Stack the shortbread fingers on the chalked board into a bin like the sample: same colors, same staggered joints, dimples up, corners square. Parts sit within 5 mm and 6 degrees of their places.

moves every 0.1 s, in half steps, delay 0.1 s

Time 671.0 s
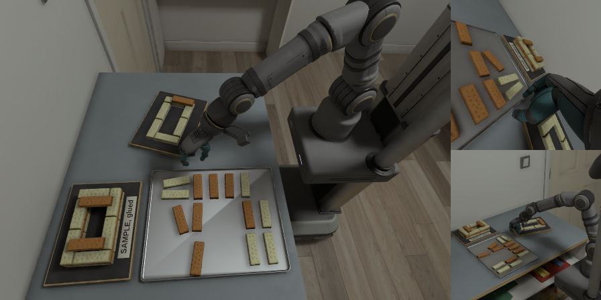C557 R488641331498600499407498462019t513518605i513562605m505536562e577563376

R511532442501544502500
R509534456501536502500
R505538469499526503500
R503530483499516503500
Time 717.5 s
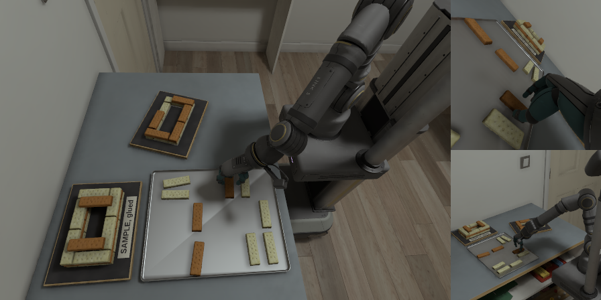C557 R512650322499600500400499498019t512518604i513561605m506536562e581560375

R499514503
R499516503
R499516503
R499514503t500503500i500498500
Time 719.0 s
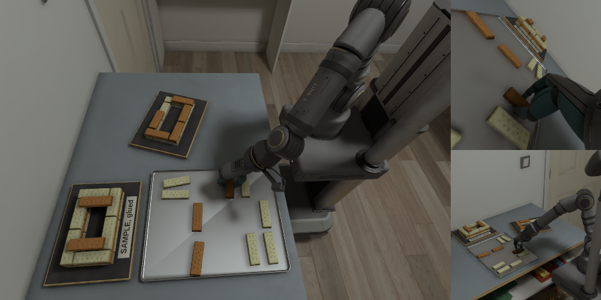C557 R512654322499600500400499498011t513523604i513557605m506537560e579561373

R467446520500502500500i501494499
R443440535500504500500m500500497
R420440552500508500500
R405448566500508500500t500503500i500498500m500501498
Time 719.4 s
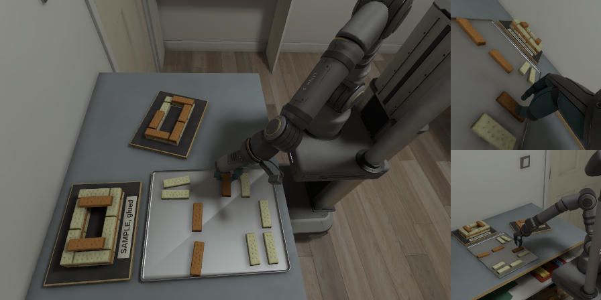C557 R508647324499600500400499499005t513527604i513552604m506537557e581560376

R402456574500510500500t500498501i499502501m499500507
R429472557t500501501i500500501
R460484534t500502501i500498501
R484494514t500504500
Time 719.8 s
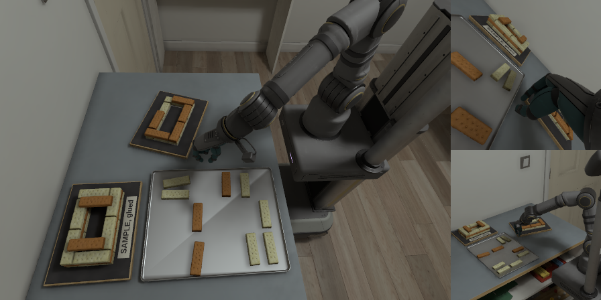C557 R494639334500600500400500504004t513527604i513552605m505536560e578560378

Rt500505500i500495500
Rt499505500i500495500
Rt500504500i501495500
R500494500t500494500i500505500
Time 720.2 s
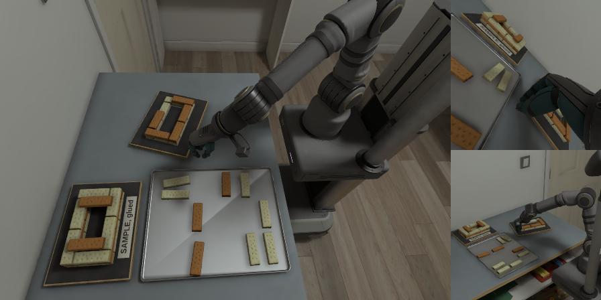C557 R492639336499600500400499505000t513532604i513548606m505537562e578560378

R501482502t500487500i499512500
R507474497t500484500i499515500
R526476484500498500500
R547492468500494500500
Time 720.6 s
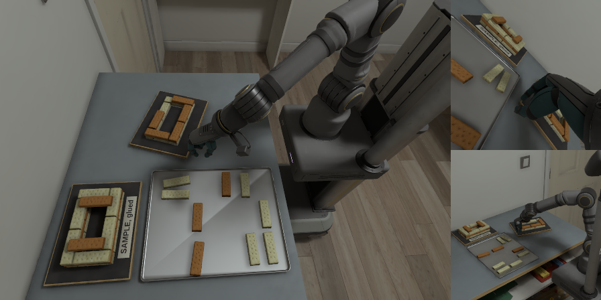C557 R492637336499600500400499505011t513523605i513556606m505537563e579560378

R566520452501492502500
R572546447501492502500
R570562450500492500500
R559566460500494500500
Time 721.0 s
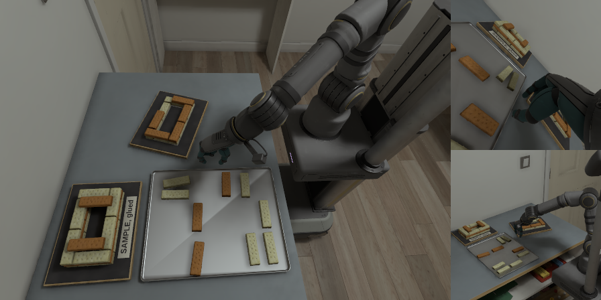C557 R501638329498600500400498502019t513517604i513561606m505537563e582559378

R542560472
R526548484
R512528492
hold
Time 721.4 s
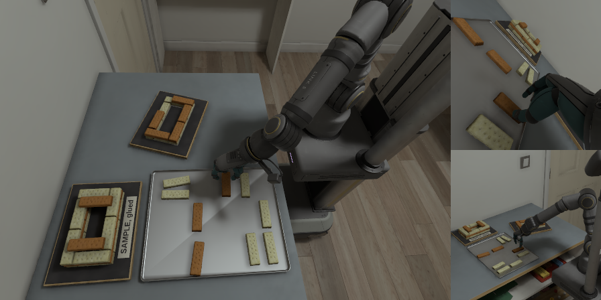C557 R509648324498600500400498499019t513517605i513561606m505537563e581560376

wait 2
R498500501
hold
R498504501498498501500
R500508500
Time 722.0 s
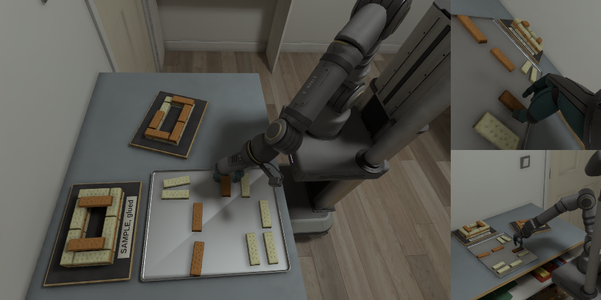C557 R509650323498600500400498499019t513517605i513561606m505537563e580560375

R501512502
R500514500
R500514500
R498514501
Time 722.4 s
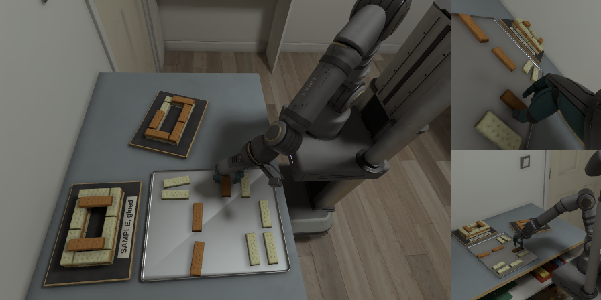C557 R510651323498600500400498498019t513517605i513561606m505537563e580560375

R499514503
hold
R499506503
hold
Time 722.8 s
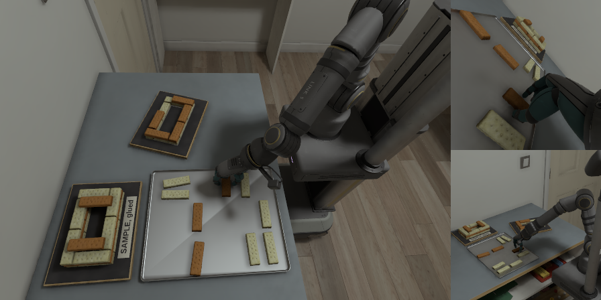C557 R510654323498600500400498498019t513517605i513561606m505537563e579561374

hold
hold
Rt500505500i500495500
Rt500506500i500494500
Ri500493500
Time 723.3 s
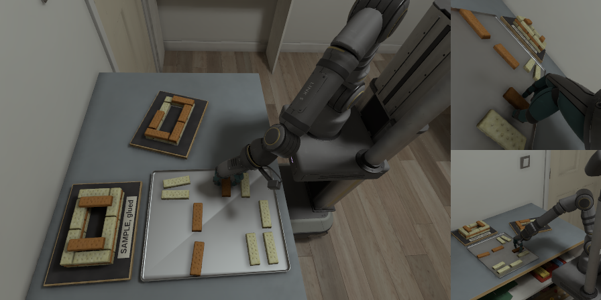C557 R510654323498600500400498498018t513518605i513560606m505537563e579561373

Rt500505500i500493500
Rt500501500i500497499
Rt500505499i500493498m500500499
Rt501509498i501491497m500500497
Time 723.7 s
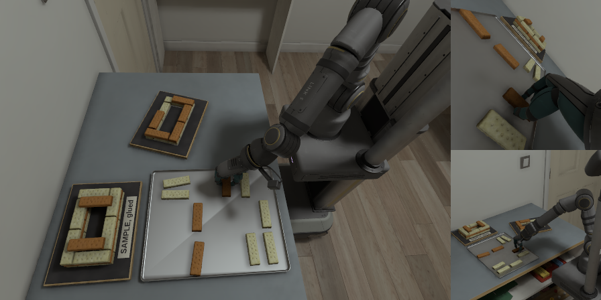C557 R510654323498600500400498498012t513522605i513555606m505537563e579561374

hold
Rt501510498i502491498m500500497
Ri501491498m500500497
hold
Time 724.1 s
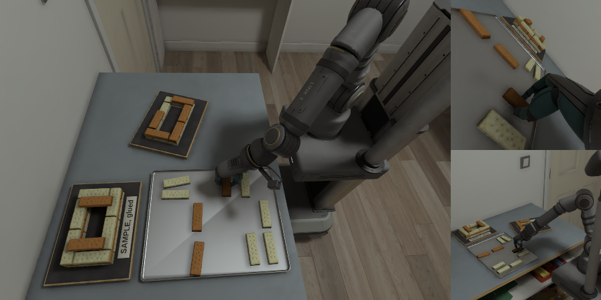C557 R510654323498600500400498498011t513522605i513554606m505537560e579561373

Rm500500497
hold
hold
R500496500m500500498
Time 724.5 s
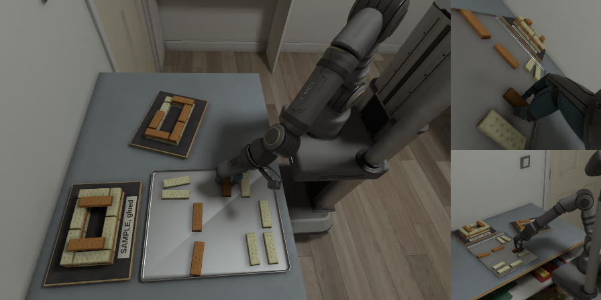C557 R510654323498600500400498498011t513522605i513554606m505537556e579561374

R499490503
R499480503
R494470505m500501498
R476456515500502500500
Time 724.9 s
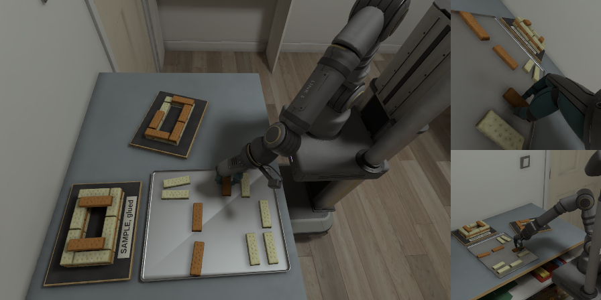C557 R510652323498600500400498498011t513522605i513554606m505537554e579560374

R453444528500504500500
R425438548500506500500
R404442568500510500500
R391450583500510500500
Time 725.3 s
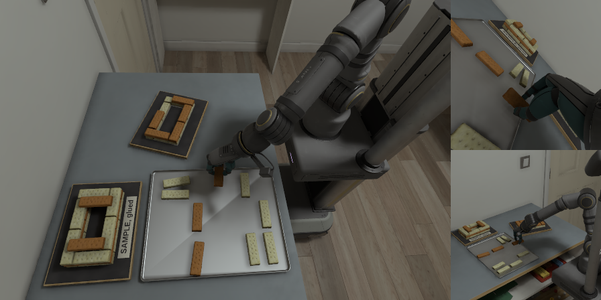C557 R502644328498600500400498500011t513522605i513554606m505538553e580560377

R387458594500512500500
R391466603500512500500
R396472609500512500500
R402480618500512500500t500509497
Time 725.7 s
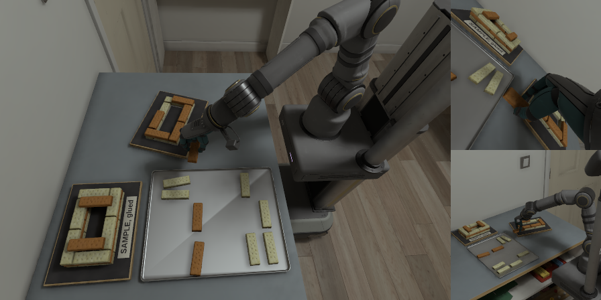C557 R484637342499600500400499507011t513522605i513554606m505538553e576561378

R409486623501512502500
R417492631501512502500
R426498635501512502500
R434504638500512500500
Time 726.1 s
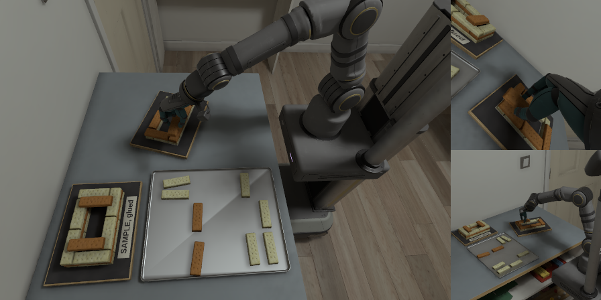C557 R470635362499600500401499513011t512522604i512554606m505538553e569563380

R441512639500512500500
R453522632500512500500
R464530618500510500500
R477538590501508502500
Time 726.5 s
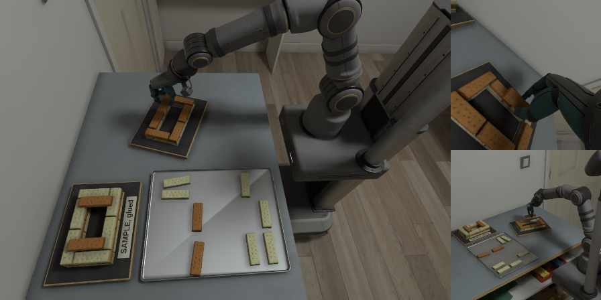C557 R461638383499600500402499520011t512522604i512554606m505538553e562565385

R486540561
R494530534
hold
hold
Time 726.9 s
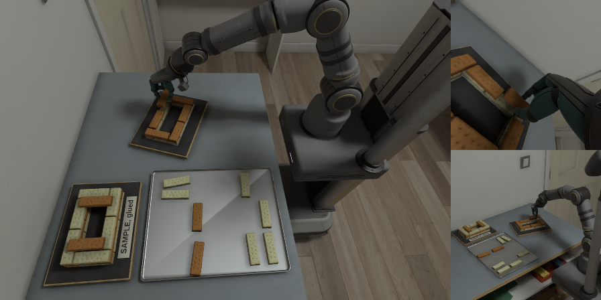C557 R458643393498600501403498522011t512522604i512554606m505538553e558568388

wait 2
R500500500
R500504500
R500510500500502500500
R501514502
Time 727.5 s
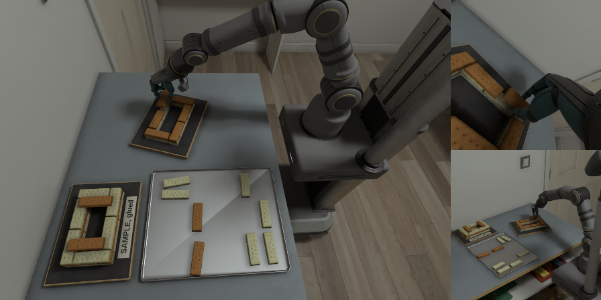C557 R458644393498600501403498522011t512522604i512554606m505538553e558568388

R501514502
R502514499
R503514497
R504514494t500507499i501492498
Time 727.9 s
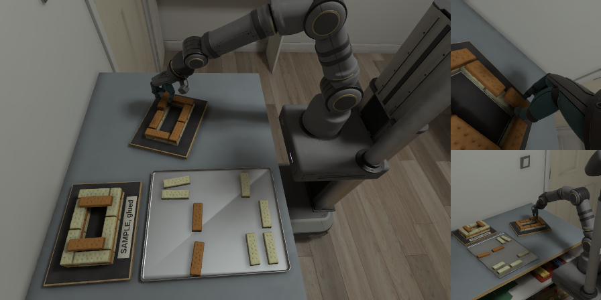C557 R458646393498600501403498523011t512522604i512554606m505538553e557568388

R502510495t500503499i501497499
R501508497t500499500i500501500
Rt500499500
Rt500498500i499502500
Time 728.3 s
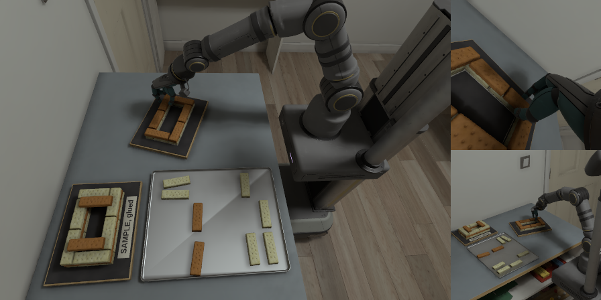C557 R459648392498600501403498523013t512521604i513556606m505538553e557569387

Rt500498500i500502500
Rt500495500i500506500m500500501
Rt500496500m500498503
Rt501499500m500500505
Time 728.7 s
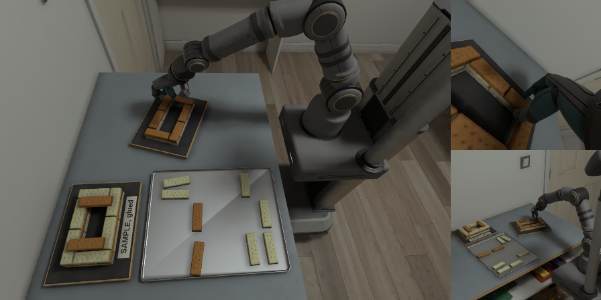C557 R459648392498600501403498523019t512518604i512560606m505538553e557569387

Rt501500500i500501499m500500505
R500492500m500500505
R500478500m500499504
R503464488m500499503
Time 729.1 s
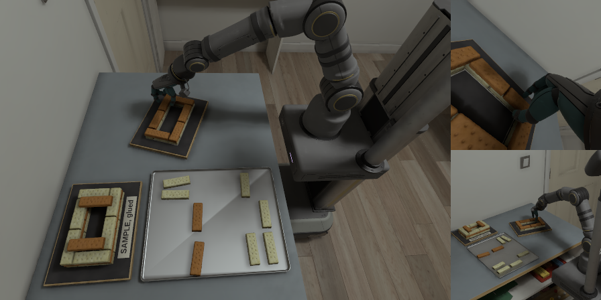C557 R459648392498600501403498523020t513517604i512562605m505537559e557569387

R508452465500498500500m500500502
R518450434500494500500
R526454404499492498500
R536462382499490498500
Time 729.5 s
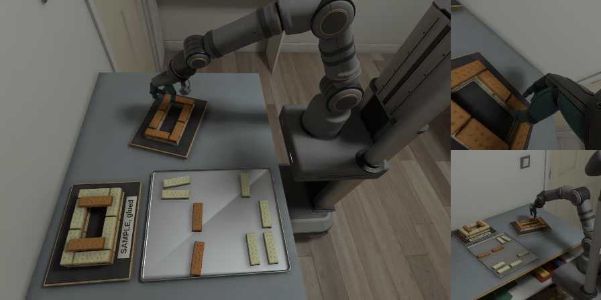C557 R461641386498600501402498522020t513517604i512562605m505536562e560567386

R542472371499490498500
R546480366500490500500
R551486367500490500500
R554490367500488500500
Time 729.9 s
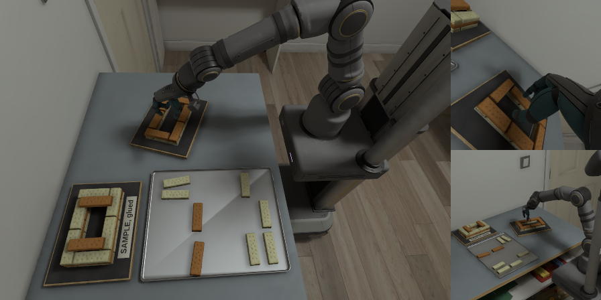C557 R467636366498600501401498516020t513517604i512562605m505536562e566564381

R558494368500488500500
R561496370500488500500
R564498371500488500500
R568502374499490498500
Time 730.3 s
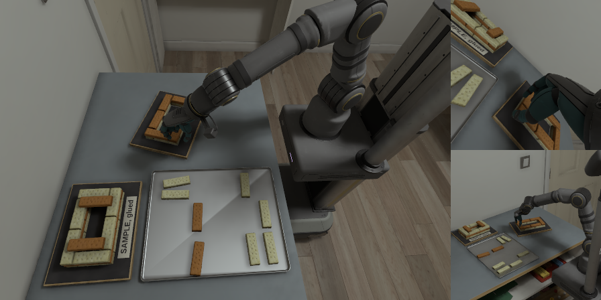C557 R477635344498600501401498510020t513517604i512562605m505536562e570563377

R571504377499490498500
R576508377499488498500
R579508380498488501500
R583510383498488501500
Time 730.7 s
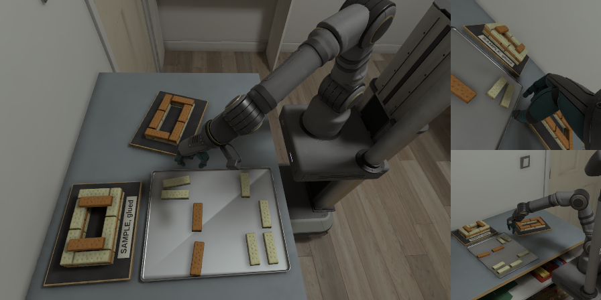C557 R488636324498600500400498504020t513517604i512562605m505536562e573563372

R583512385500488500500
R587516387500490500500
R590518390500490500500
R592522394500490500500
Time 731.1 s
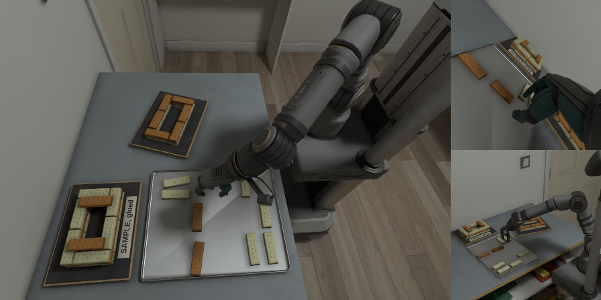C557 R502638306498600500400498498020t513517604i512562605m505536562e574564367

R594526397500488500500
R592532403499490498500
R586536414499490498500
R573540429497492499500
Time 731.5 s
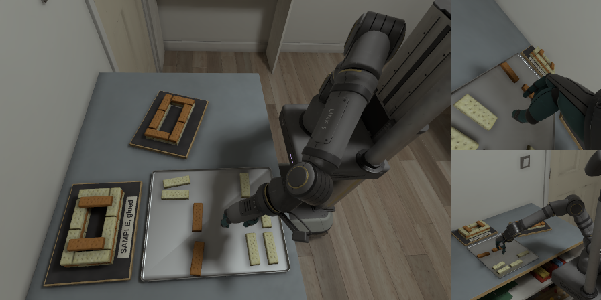C557 R517643289498600500400498492020t513517604i512562605m505536562e576566360

R553540452
R534536469500496500500
R517524485500498500500
hold
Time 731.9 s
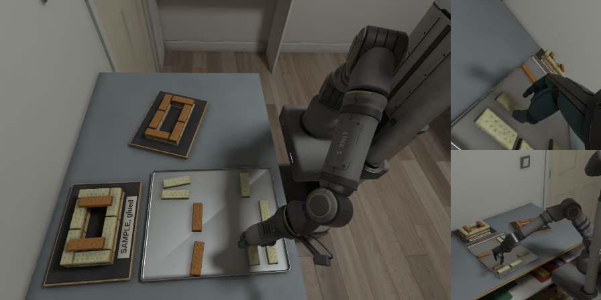C557 R525649281498600500401498489020t513517604i512562605m505536562e576569354

hold
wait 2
R499500503
R499506503
R499510503
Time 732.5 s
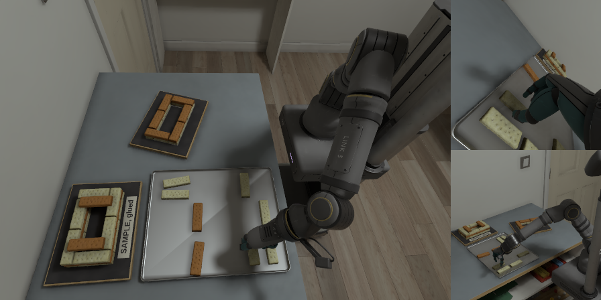C557 R526650280498600500401498489020t513517604i512562605m505536562e576570353

R499514503500502500500
R499514503
R499514503
R498514501
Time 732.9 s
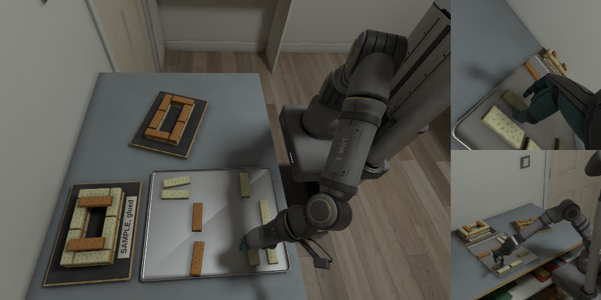C557 R526652280498600500401498490020t513517604i512562605m505536562e576570352

R498510501
R498506501
hold
hold
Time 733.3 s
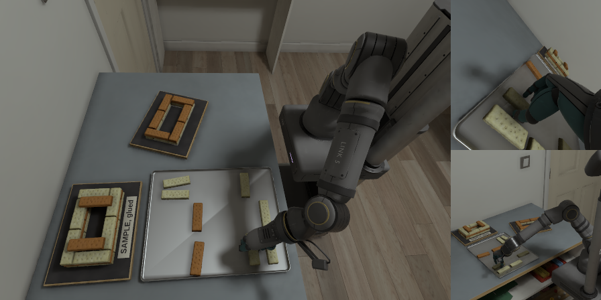C557 R526654280498600500401498490020t513517604i512562605m505536562e576571352

Rt500502500i500499500
Rt500505500i500496500
hold
Rt500504500i500496500
Rt500504500i500496500
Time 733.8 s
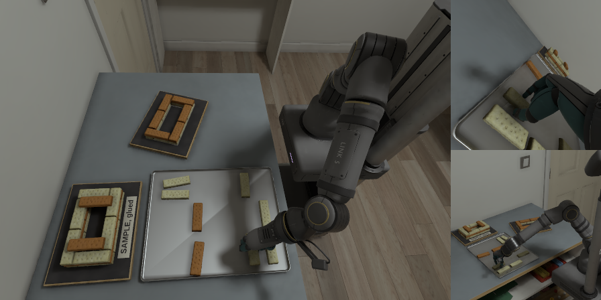C557 R526654280498600500401498490015t513521604i513560605m505536562e576571352

Ri500496500
Rt500504500i500496500
Rt500502499i500497499
Rt500506498i501494498m500500498
Rt500507498i501493498m500500497
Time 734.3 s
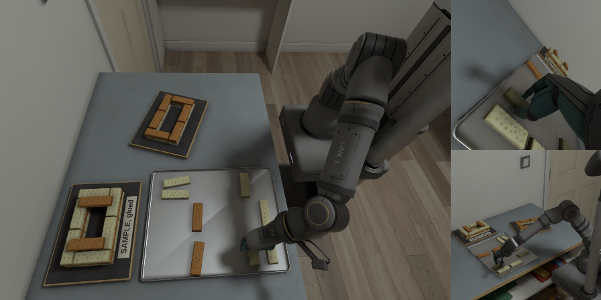C557 R526654280498600500401498490011t513523604i513557605m505536562e576571352

Rt500508498
Ri501493499m500500497
hold
Rt501507499m500500497
